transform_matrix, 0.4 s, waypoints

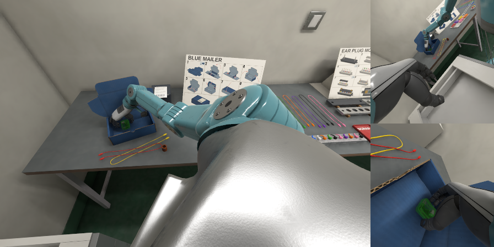R 598 -446 825, 20 -20 -96, 69 72 0, 51, tips 15 14 124, 21 80 125, 4 80 125. L 467 229 1097, -2 0 -100, -24 97 1, 52, tips 15 -13 125, 21 -80 125, 4 -80 125. Base. Head -67 47. Camera 88 -74 1396, 27 -63 -73, -92 -39 0
right matrix: -0.694 0.692 0.199 0.598 0.664 0.722 -0.195 -0.446 -0.279 -0.003 -0.960 0.825; gripper: 0.051; thumb: 0.015 0.014 0.124; index: 0.021 0.080 0.125; middle: 0.004 0.080 0.125
left matrix: -0.972 -0.235 -0.018 0.467 -0.235 0.972 0.001 0.229 0.017 0.005 -1.000 1.097; gripper: 0.052; thumb: 0.015 -0.013 0.125; index: 0.021 -0.080 0.125; middle: 0.004 -0.080 0.125
base: 0.000 0.000 0.000
head: -1.168 0.812

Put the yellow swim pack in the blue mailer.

right matrix: -0.694 0.692 0.199 0.583 0.664 0.722 -0.195 -0.459 -0.279 -0.003 -0.960 0.885; gripper: 0.052; thumb: 0.015 0.013 0.124
left thumb: 0.015 -0.014 0.125
